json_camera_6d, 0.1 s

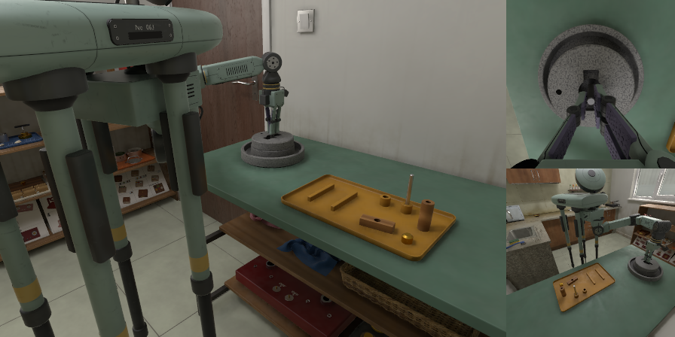R 73 -154 1282, 4 92 39, 68 26 -68, 11. Base. Camera 474, -4 -92 -39
{"arm": {"position": [0.073, -0.154, 1.282], "rotation": [0.732, -0.288, 0.618, 0.680, 0.261, -0.685], "gripper": 0.011}, "base": [0.000, 0.000, 0.000]}

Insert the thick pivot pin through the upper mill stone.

{"arm": {"position": [0.073, -0.150, 1.284], "rotation": [0.732, -0.288, 0.617, 0.680, 0.260, -0.685], "gripper": 0.000}, "base": [0.000, 0.000, 0.000]}
